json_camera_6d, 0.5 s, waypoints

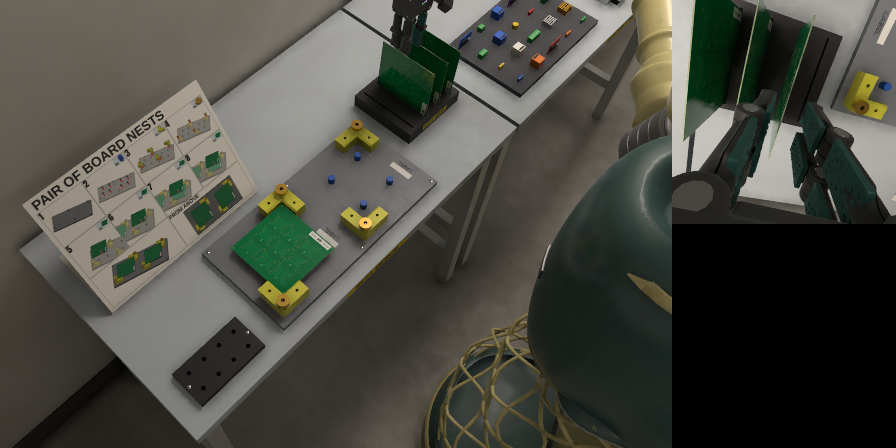R 159 -417 1536, -5 55 83, -68 59 -43, 26. Base. Camera 1317, 0 -50 -86
{"arm": {"position": [0.159, -0.417, 1.536], "rotation": [0.728, 0.591, -0.346, -0.683, 0.590, -0.430], "gripper": 0.026}, "base": [0.000, 0.000, 0.000]}

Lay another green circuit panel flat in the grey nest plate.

{"arm": {"position": [0.158, -0.395, 1.569], "rotation": [0.728, 0.592, -0.346, -0.683, 0.590, -0.430], "gripper": 0.026}, "base": [0.000, 0.000, 0.000]}
